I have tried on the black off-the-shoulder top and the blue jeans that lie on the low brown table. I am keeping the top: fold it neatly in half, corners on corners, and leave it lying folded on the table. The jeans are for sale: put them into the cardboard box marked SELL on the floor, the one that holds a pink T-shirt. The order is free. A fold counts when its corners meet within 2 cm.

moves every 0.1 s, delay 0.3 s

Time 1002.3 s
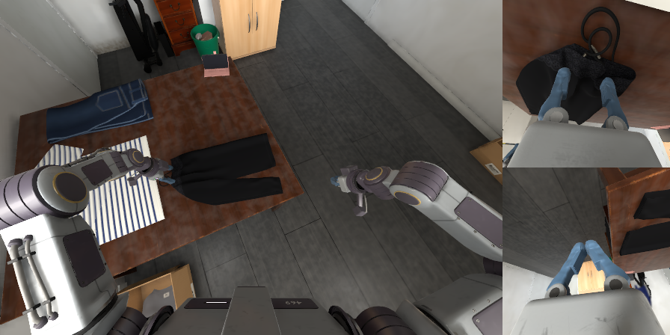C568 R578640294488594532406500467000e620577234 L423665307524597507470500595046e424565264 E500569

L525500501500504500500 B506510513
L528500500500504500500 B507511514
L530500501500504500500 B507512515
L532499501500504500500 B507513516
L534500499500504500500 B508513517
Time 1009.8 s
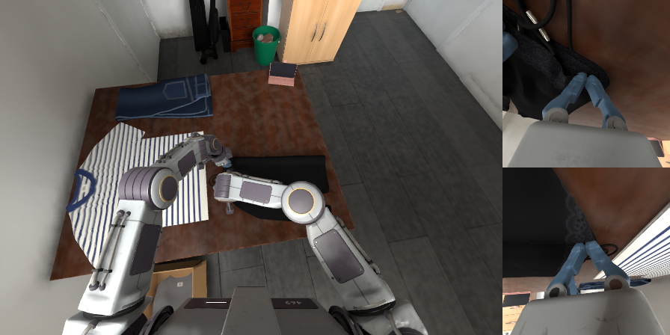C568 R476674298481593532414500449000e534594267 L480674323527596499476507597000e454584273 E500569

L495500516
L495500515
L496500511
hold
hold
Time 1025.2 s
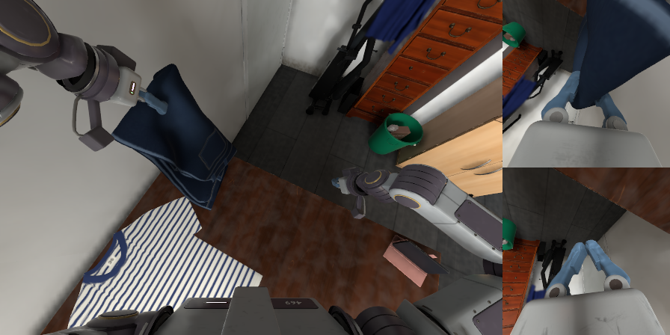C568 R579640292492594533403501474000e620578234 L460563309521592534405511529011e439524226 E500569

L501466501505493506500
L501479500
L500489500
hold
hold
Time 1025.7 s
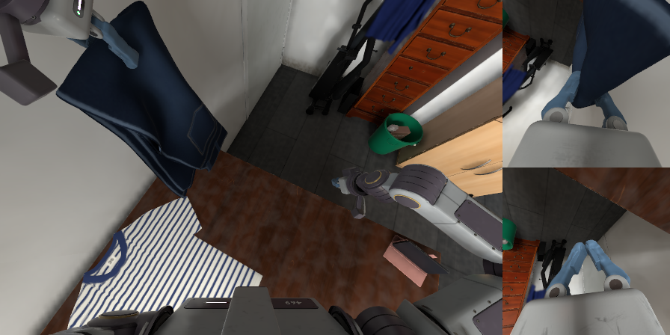C568 R579640292492594533403501474000e620578234 L460541310510591540402502521011e449524227 E500569

hold
hold
hold
hold
hold
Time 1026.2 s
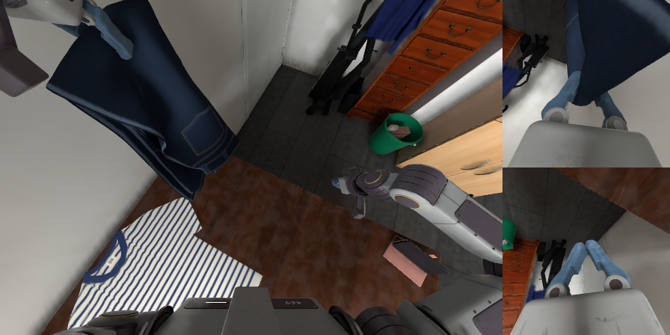C568 R579640292492594533403501474000e620578234 L460539310508590542402500518011e451524228 E500569

hold
hold
hold
hold
hold
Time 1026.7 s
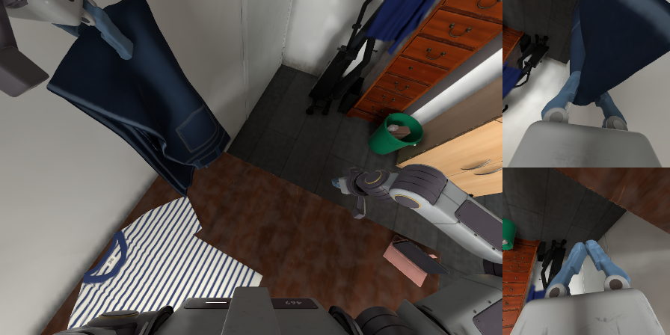C568 R579640292492594533403501474000e620578234 L460539310507590542402500518011e451524228 E500569

hold
hold
hold
hold
hold
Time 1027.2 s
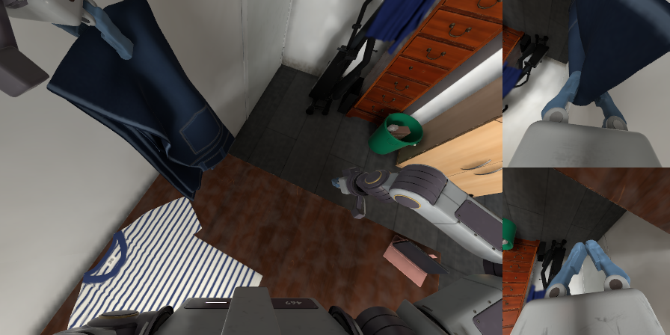C568 R579640292492594533403501474000e620578234 L460539310508590542402500518011e451524228 E500569

hold
hold
hold
hold
hold
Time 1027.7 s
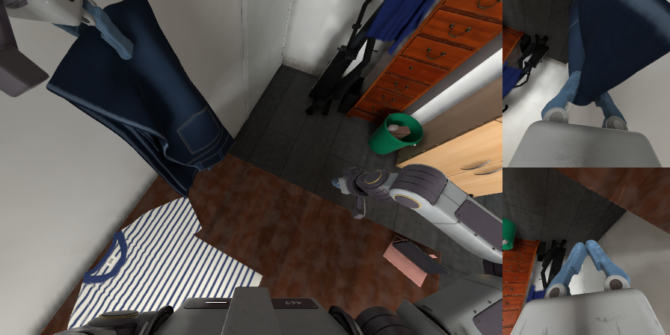C568 R579640292492594533403501474000e620578234 L460539310508590542402500518011e451524228 E500569

hold
hold
hold
hold
hold
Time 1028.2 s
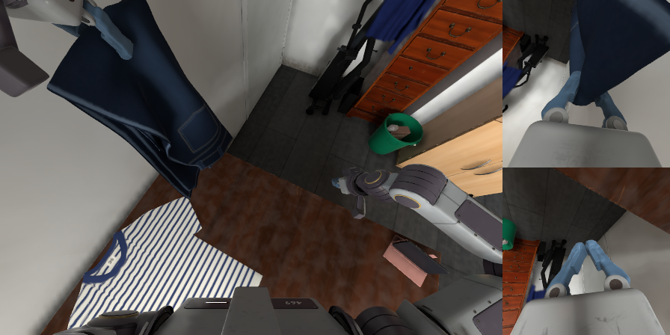C568 R579640292492594533403501474000e620578234 L460539310507590542402500518011e451524228 E500569

hold
hold
hold
hold
hold
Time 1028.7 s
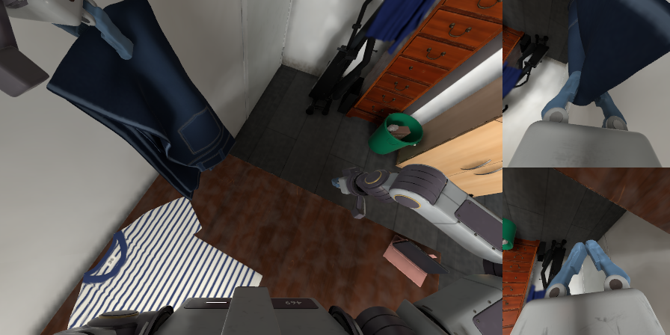C568 R579640292492594533403501474000e620578234 L460539310508590542402500518011e451524228 E500569

hold
hold
hold
hold
hold
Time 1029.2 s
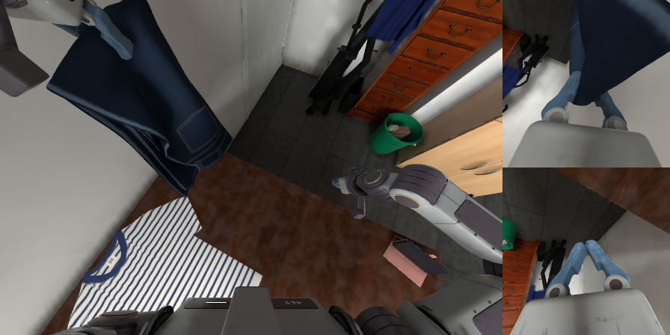C568 R579640292492594533403501474000e620578234 L460539310508590542402500518011e451524228 E500569

hold
hold
hold
hold
hold
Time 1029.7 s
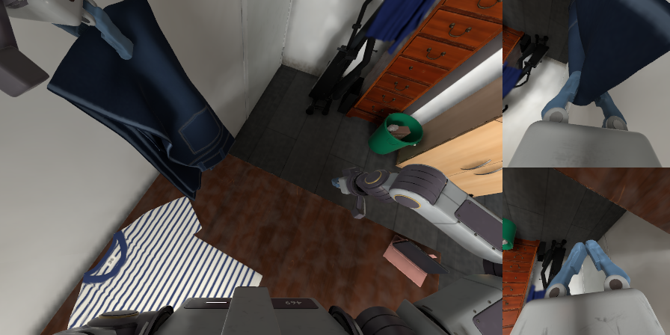C568 R579640292492594533403501474000e620578234 L460539310508590542402500518011e451524228 E500569

hold
hold
hold
hold
hold
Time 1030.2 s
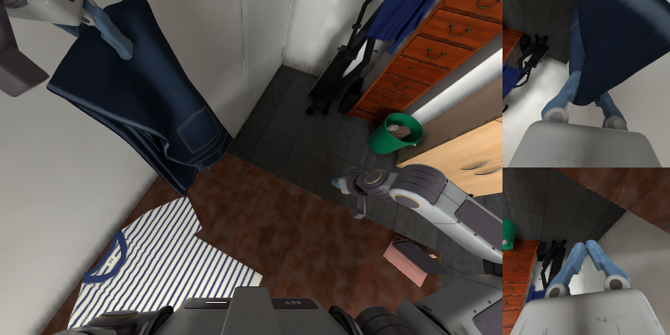C568 R579640292492594533403501474000e620578234 L460539310508590542402500518011e451524228 E500569

hold
hold
hold
hold
hold
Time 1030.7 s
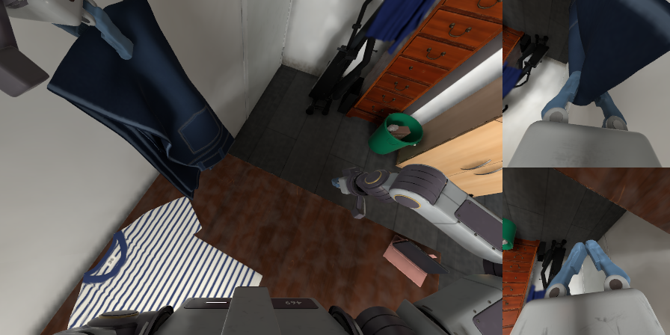C568 R579640292492594533403501474000e620578234 L460539310508590542402500518011e451524228 E500569

hold
hold
hold
hold
B497501501
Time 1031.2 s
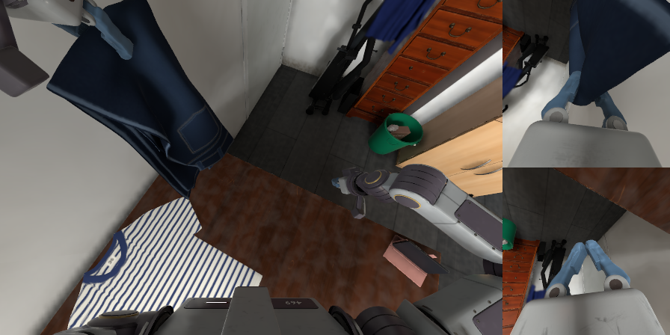C568 R579640292492594533403501474000e620578234 L460539310508590542402500518011e451524228 E500569

B491504504
B485507506
B478509509
L499500499 B472511511
L500500500501499500500 B467514514
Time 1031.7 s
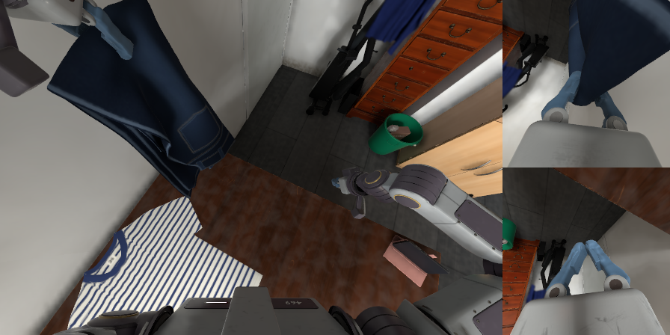C568 R579640293492594533403501474000e620578234 L460539310508590542402500518011e450524227 E500569

B462516516
B457518519
B452520521
B447522522
B443523523
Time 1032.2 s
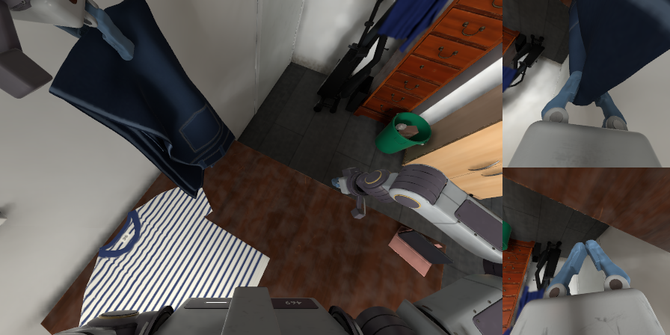C568 R579640293492594533403501474000e620578234 L460539310507590543402500518011e450524227 E500569

B440524525
B437526526
B435527527
B434527528
B432527529
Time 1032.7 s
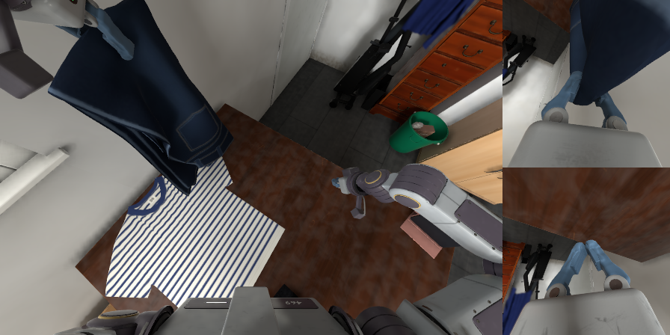C568 R579640292492594533403501474000e620578234 L460539310507590543402500518011e451524227 E500569

B431527529
B432528529
B433528528
L500498500 B434527528
B435526527
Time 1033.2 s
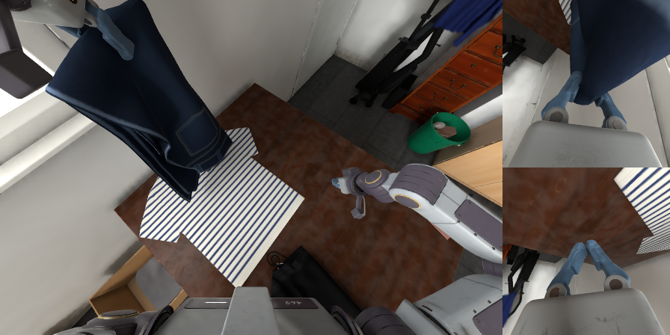C568 R579640293492594533403501474000e620578234 L460539310507590543402500518010e451524227 E500569

B437525526
B441524525
B444523524
B448521522
B453520520
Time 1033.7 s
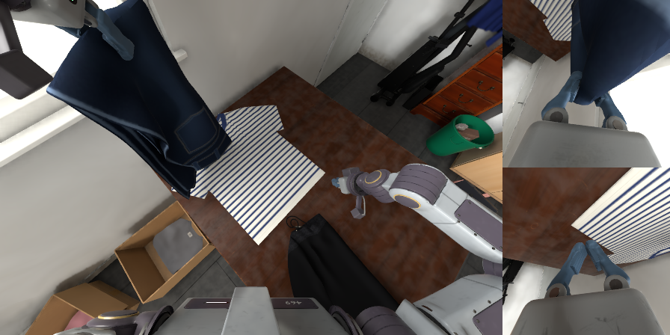C568 R579640292492594533403501474000e620578234 L460539310507590543402500518010e451524227 E500569

B458518517
B463516515
B468513513
B474511512
B480508509
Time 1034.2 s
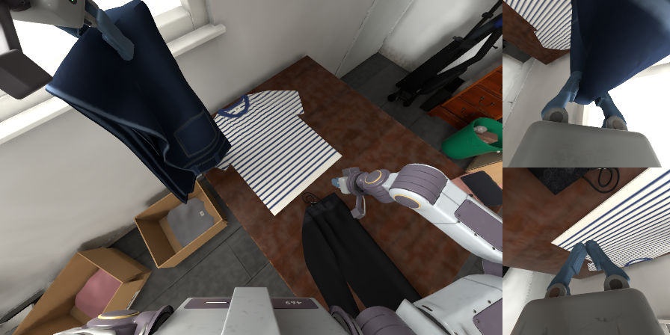C568 R579640292492594533403501474000e620578234 L460539310507590543402499518010e451524227 E500569

B486506506
B492503503
B497502502
B499506503
B497512506
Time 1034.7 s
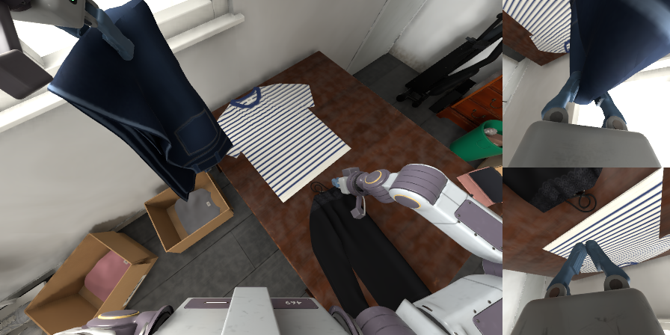C568 R579640292492594533403501474000e620578234 L460539310507590543402499518010e451524227 E500569

B495519509
B492526513
B491533516
B489538519
B487543522
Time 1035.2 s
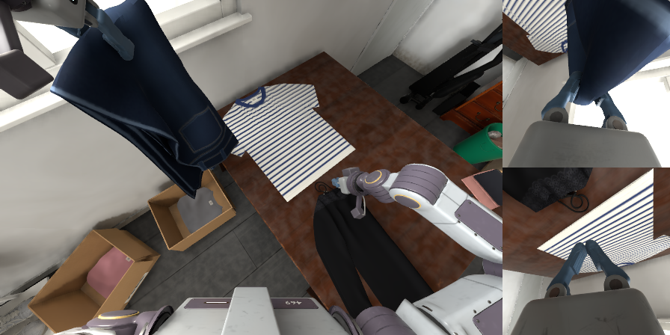C568 R579640293492594533403501474000e620578234 L460539310507590543402499518010e450524227 E500569

B486549525
B485554527
B483558529
B482561531
B481564532
